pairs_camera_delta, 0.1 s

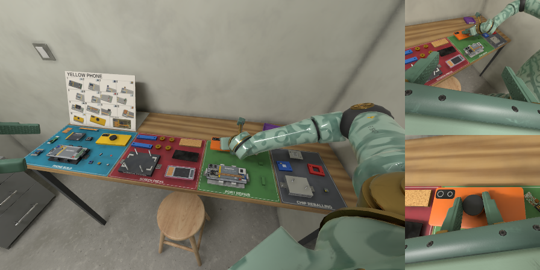R 121 29 701, -6 -3 100, 100 -5 6, 34. L -322 17 275, 79 -2 61, 54 49 -68, 110. Base. Camera 569, 0 -74 -67

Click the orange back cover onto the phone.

R: position x=-8 y=+35 z=-37 rotation rx=-0.1 ry=+0.2 rz=+0.0 grip=-10 | L: position x=+0 y=+0 z=+0 | base forward=+0 left=+0 turn_left=+0.0
